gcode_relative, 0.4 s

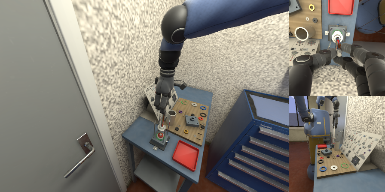R 560 3 277, 1 -1 -100, -93 36 -1, 0, tips 0 -11 176, 15 18 178, -15 2 175. Base. Camera 143 14 618, 81 17 -56, 20 -98 0

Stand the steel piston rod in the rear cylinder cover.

G91 G1 X0.4 Y0.1 Z-42.9
